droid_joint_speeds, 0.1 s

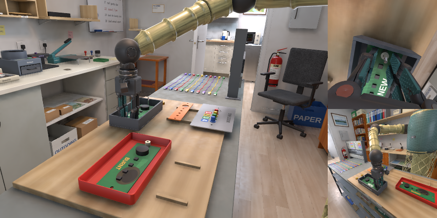R joints 91 6 63 73 100 64 -44, 811 136 54, 0 1 -100, 95 32 0, 30. Torso joints 743. Camera 235 671 367, 57 -74 -34, -78 -62 3

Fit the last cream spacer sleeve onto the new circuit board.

[0.08, 0.03, 0.03, 0.07, 0.04, 0.05, 0.01, 0.73, 0.000]
